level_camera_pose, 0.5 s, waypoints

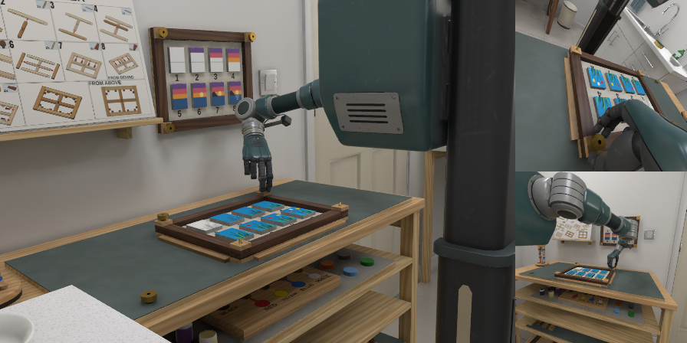R 6 292 1294, 0 100 0, 15 0 -99, 28, tips 15 25 124, 24 68 125, 6 68 125, -10 40 66, -21 39 59. Base. Camera 357, -1 19 98, 100 4 0
R501573573500600500515500401028t500500500i500500500m500500500r500500500l500500500 B500500500

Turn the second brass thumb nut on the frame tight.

R501573573500600501514501401004t501515497i499489498m500493498r500500497l500500497
